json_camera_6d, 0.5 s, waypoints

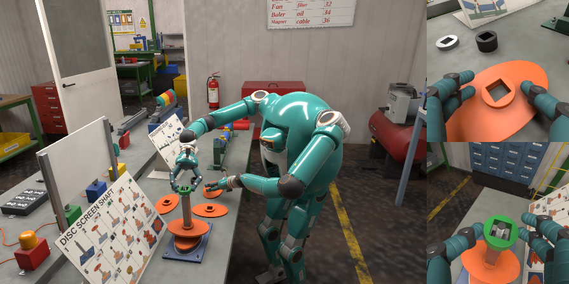R -102 169 1044, 2 80 -61, -98 -9 -16, 45, tips 0 -26 144, 12 39 147, -12 32 149. L 2 230 1466, -58 24 78, 78 -13 62, 61, tips 0 39 146, 12 -39 147, -12 -38 146. Base. Camera 1580, -4 -92 -38
{"right": {"position": [-0.102, 0.169, 1.044], "rotation": [0.182, -0.598, -0.780, -0.983, -0.094, -0.157], "gripper": 0.045, "thumb": [0.000, -0.026, 0.144], "index": [0.012, 0.039, 0.147], "middle": [-0.012, 0.032, 0.149]}, "left": {"position": [0.002, 0.230, 1.466], "rotation": [-0.252, -0.961, 0.111, 0.777, -0.132, 0.616], "gripper": 0.061, "thumb": [0.000, 0.039, 0.146], "index": [0.012, -0.039, 0.147], "middle": [-0.012, -0.038, 0.146]}, "base": [0.000, 0.000, 0.000]}

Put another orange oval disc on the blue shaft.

{"right": {"position": [-0.102, 0.204, 1.058], "rotation": [0.192, -0.599, -0.777, -0.981, -0.100, -0.166], "gripper": 0.030, "thumb": [0.000, -0.017, 0.142], "index": [0.012, 0.039, 0.147], "middle": [-0.012, 0.019, 0.146]}, "left": {"position": [0.002, 0.234, 1.468], "rotation": [-0.254, -0.960, 0.120, 0.777, -0.129, 0.616], "gripper": 0.061, "thumb": [0.000, 0.040, 0.146], "index": [0.012, -0.039, 0.147], "middle": [-0.012, -0.039, 0.147]}, "base": [0.000, 0.000, 0.000]}
